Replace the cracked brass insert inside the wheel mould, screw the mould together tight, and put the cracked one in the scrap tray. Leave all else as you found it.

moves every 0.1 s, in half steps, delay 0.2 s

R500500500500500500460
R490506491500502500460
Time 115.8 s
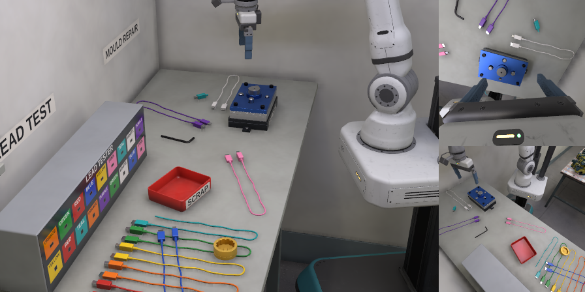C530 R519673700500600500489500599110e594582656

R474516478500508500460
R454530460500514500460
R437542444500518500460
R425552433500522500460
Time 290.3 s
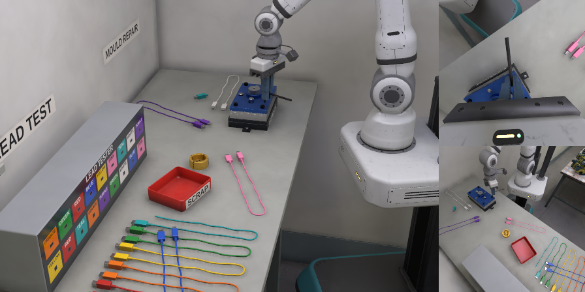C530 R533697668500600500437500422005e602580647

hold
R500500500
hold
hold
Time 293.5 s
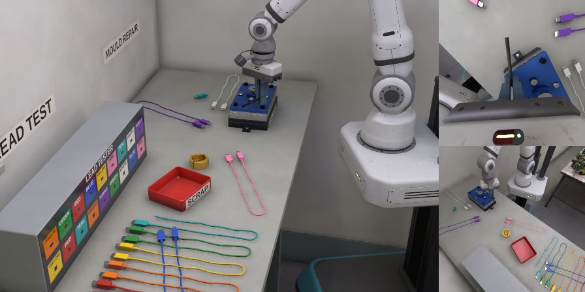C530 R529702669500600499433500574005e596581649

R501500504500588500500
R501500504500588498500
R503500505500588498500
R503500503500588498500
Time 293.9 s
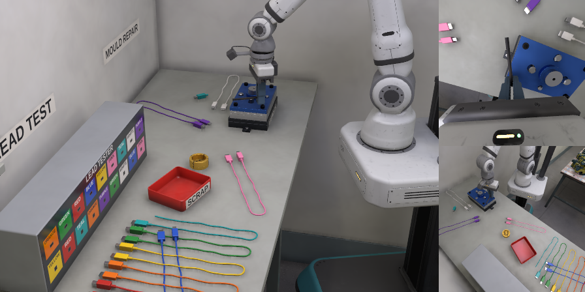C530 R529702670499600499489500599005e595581649

R503500503500588500500
R505500503500588500500
R506500501500588498500
R500500500500500500500
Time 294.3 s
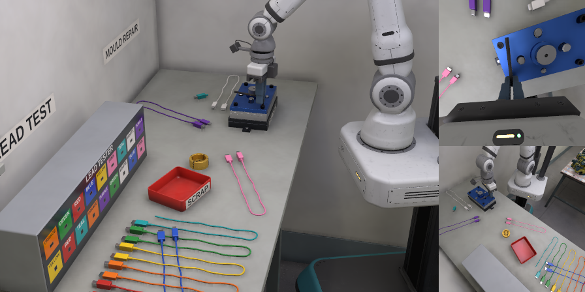C530 R529702671499600500550500587005e595581649

hold
hold
hold
hold
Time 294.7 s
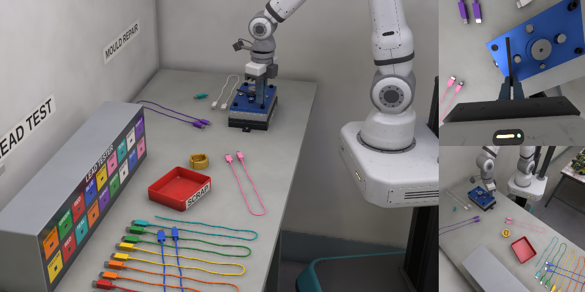C530 R529702671499600500557500582005e595581649

R500500500500502500500
R502500500500524500500
R503500503500548500500
R503500503500564500500
R503500503500562500500
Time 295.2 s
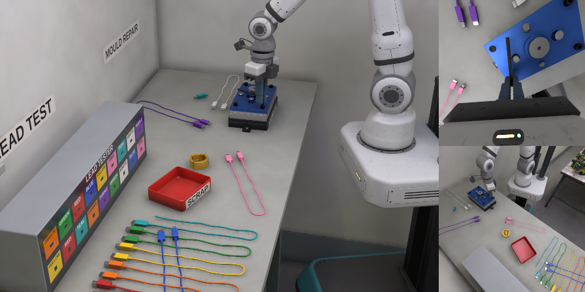C530 R529702671499600500566500575005e595581649

R503500503500542500500
hold
hold
hold
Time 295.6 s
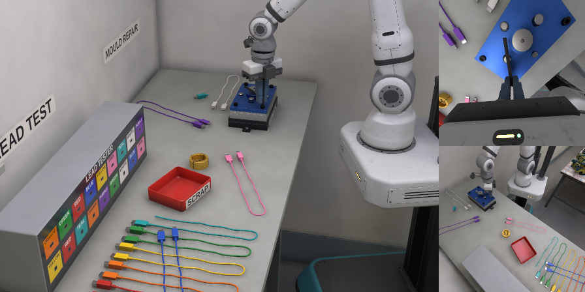C530 R530702671500600501587500550005e596581649

R500498500500484500500
R498498500500468500500
R500498500498472501500
hold
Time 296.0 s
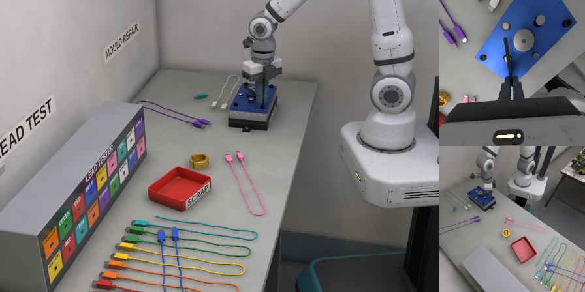C530 R530702671500600501583500556005e596581649

R500494500500498500500
R500486500
R495472497500498498500
R483466494499494498500
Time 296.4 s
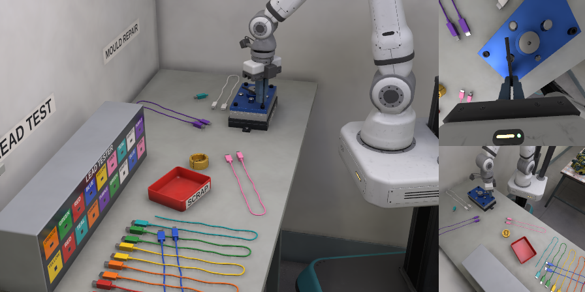C530 R529701671499600500578500563005e596581649

R451484482498484491500
R419512468497474485500
R395534459498466481500
R389538457499462479500
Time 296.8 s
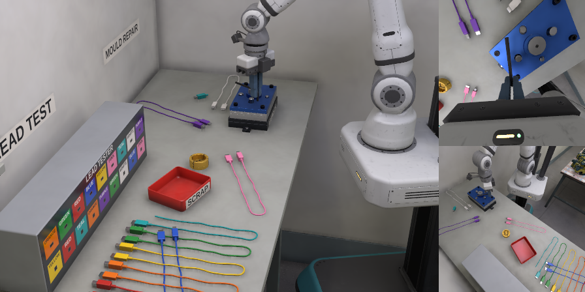C530 R523697669504600499573498569005e595581649

R389538457499462479500
R385540456499462479500
R385542458500460482500
R390542462502460482500
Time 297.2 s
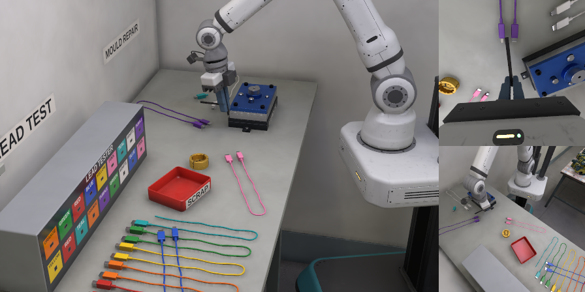C530 R500704660519598502551488585005e568592649

R411544469504468484500
R436546477504478491500
R468540488501488496500
R488532497
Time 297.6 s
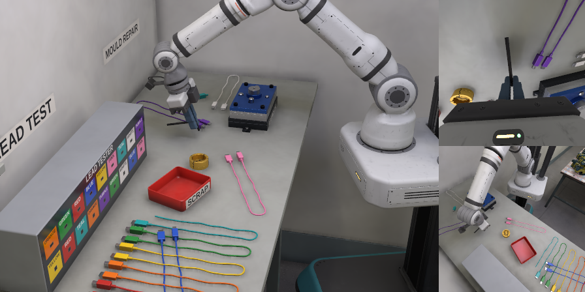C530 R479714652531595510526482595005e544610645

R500518502
hold
hold
hold
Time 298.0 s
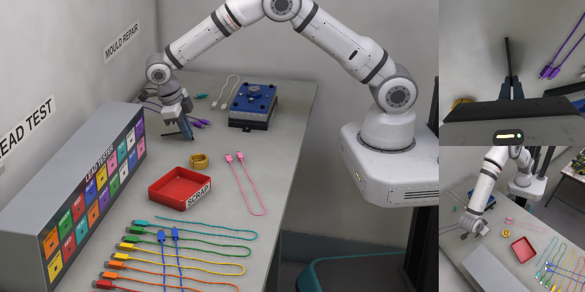C530 R477720651531594511522481596005e538617644

R500498498500500500539
R499498496498502501500
R499498494493502503500
R499498496489502504500
R498498491487504503500
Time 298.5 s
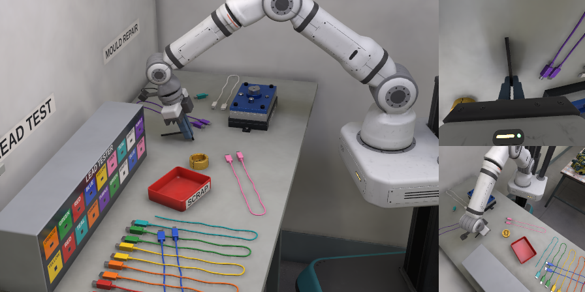C530 R476719651531595510523482596009e539617644

R496498491487504503500
R497498493491502504500
hold
hold
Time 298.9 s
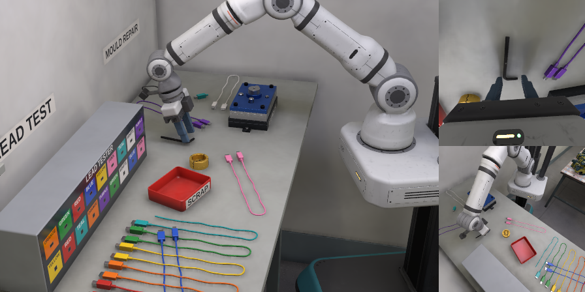C530 R476719649529596502525491596044e539616645

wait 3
R502500500
hold
R502500500
hold
